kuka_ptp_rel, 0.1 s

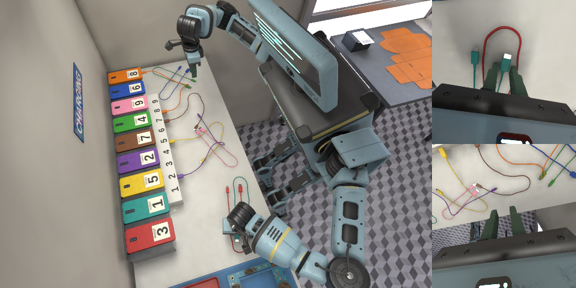R joints 134 66 -80 114 108 -109 53, 418 -333 1096, 1 1 -100, -1 -100 -1, 23. L joints 114 64 -100 120 83 -80 130, 426 302 862, 0 1 -100, 96 -29 0, 23. Torso joints 406. Base. Camera 566 494 1857, -15 -51 -85, -96 29 0

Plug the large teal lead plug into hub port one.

; hold
